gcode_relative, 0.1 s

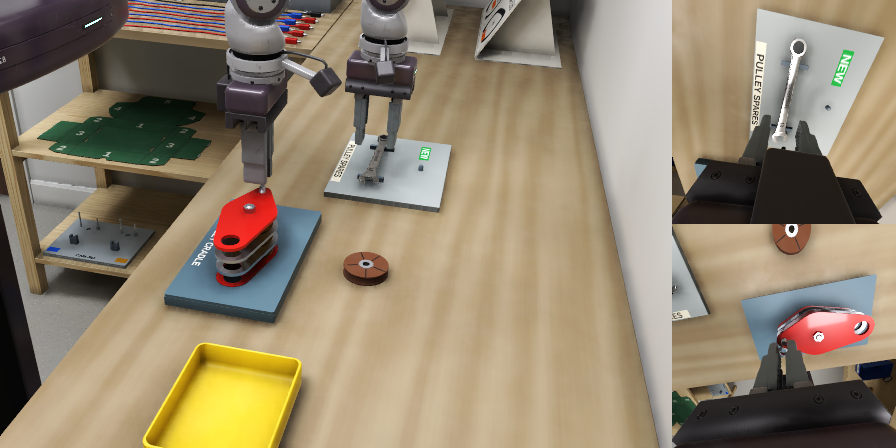R 393 36 103, -1 0 -100, 11 -99 0, 12. L 482 271 67, -1 0 -100, 99 10 -1, 38. Base. Camera 725 -704 517, -25 82 -52, 95 32 4

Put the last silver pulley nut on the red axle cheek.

T1 G91 G1 X2.1 Y0.0 Z-2.1 A0.0 B0.0 C0.0 S0.0
